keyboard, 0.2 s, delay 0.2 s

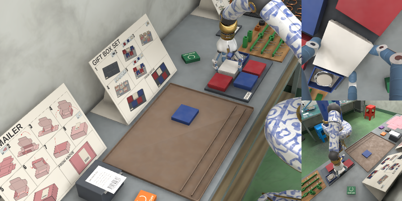R 270 1130 1612, 0 100 3, -86 -1 51, 87, tips 0 -68 146, 35 24 147, -37 24 147. Base. Camera 1172, -4 63 77, 100 6 0

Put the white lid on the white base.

> f1 x15
